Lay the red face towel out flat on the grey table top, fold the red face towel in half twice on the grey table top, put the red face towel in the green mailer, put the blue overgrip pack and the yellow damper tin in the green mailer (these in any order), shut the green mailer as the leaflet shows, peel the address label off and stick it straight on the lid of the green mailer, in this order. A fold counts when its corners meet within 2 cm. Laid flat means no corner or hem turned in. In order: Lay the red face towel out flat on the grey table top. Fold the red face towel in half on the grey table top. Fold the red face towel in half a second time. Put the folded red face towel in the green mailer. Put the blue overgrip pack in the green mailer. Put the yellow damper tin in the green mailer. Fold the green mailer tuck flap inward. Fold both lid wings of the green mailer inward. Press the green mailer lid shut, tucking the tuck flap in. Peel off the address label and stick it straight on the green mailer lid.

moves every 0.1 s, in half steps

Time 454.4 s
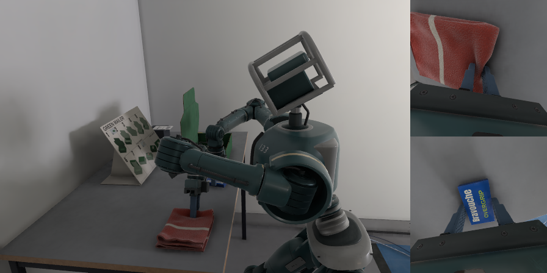C517 R505648555500600500539499592053e555583610 L482647488490593464524537590014e477570438

L499504494498500500492
L499506496498500500494
L499506496500500500494
L501506496500500500495
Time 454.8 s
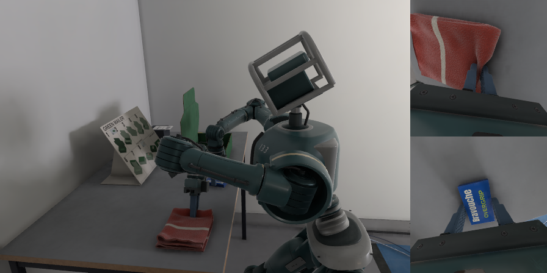C517 R505648555500600500539499592053e555583610 L482647487489593464524538589010e477570438

L500508498500500498495
L500508498500500498495
L502508498
hold
hold
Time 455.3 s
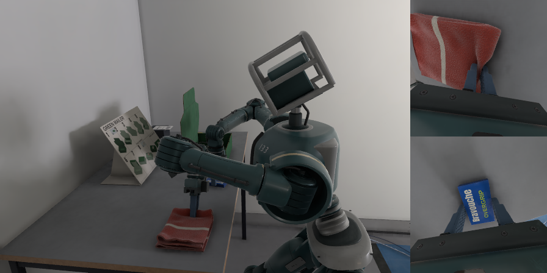C517 R505648555500600500539499592053e555583610 L482647487489593464524538590009e477570437

R500472502500498500500 L498478491509498496500
R498444502500496500500 L495450485518496494500
R496436499500486500500 L495434478520496494500
R494446499500476500500 L495432478519496496500
